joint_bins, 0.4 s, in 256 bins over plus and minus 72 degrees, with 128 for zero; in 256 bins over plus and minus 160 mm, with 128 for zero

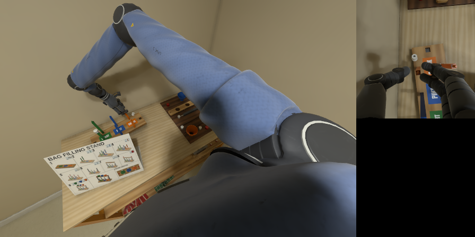R joints 100 -4 -133 71 -69 14 -12, 877 1 160, 7 -33 -94, -99 6 -9, 25, tips 0 -25 176, 15 23 178, -15 21 177. Torso joints 920. Base. Head -31 53. Camera 123 -41 867, 51 -31 -80, -52 -85 0

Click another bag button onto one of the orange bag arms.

126 141 139 134 134 127 122 48 128 128 128 128 129 128 128 129 128 128 128 128 128 128 128
